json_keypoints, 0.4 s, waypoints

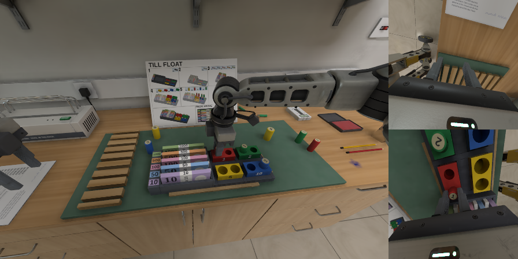R 431 -133 75, 0 0 -100, -100 1 0, 21. L 358 360 146, 0 0 -100, 100 -1 0, 48. Base. Camera 124 -11 436, 76 -10 -65, -13 -99 0
{"right": {"points": [430.5, -132.3, 195.3, 451.2, -132.8, 75.3, 410.4, -132.2, 75.2]}, "left": {"points": [358.2, 360.0, 265.8, 392.5, 359.5, 145.9, 324.2, 360.1, 145.8]}, "base": [0.0, 0.0, 0.000]}

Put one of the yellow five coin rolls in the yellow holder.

{"right": {"points": [430.3, -132.4, 194.8, 458.2, -132.9, 74.9, 403.2, -132.1, 74.7]}, "left": {"points": [358.1, 360.1, 265.8, 392.4, 359.5, 145.9, 324.1, 360.1, 145.8]}, "base": [-0.1, 0.0, 0.000]}
